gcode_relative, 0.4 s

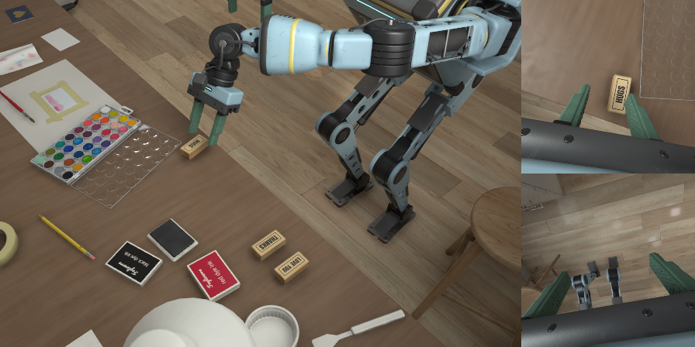R 473 -157 186, 0 0 -100, 0 -100 0, 110. L 719 -15 61, 46 7 -89, 16 -99 0, 50. Camera 1155 691 820, -44 -52 -73, -76 65 0

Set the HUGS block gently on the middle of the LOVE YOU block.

T1 G91 G1 X0.0 Y-0.1 Z0.0
T2 G91 G1 X-1.7 Y-10.0 Z-11.4 A0.2 B-1.8 C0.7 S50.0
